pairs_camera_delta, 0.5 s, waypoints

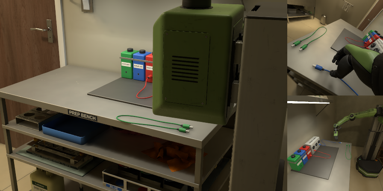R 295 25 1607, -5 97 22, -89 -14 44, 28, tips 15 25 124, 24 68 125, 7 68 125, -10 41 66. Base. Camera 654, 0 -94 -35

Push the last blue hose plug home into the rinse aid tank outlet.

position x=+5 y=+7 z=-2 rotation rx=+0.1 ry=+0.3 rz=-0.1 grip=-1 thumb thumb_x=+0 thumb_y=-1 thumb_z=+0 index index_x=+0 index_y=+1 index_z=+0 middle middle_x=+0 middle_y=-1 middle_z=+0 ring ring_x=+0 ring_y=+0 ring_z=-1 | base forward=+0 left=+0 turn_left=+0.0
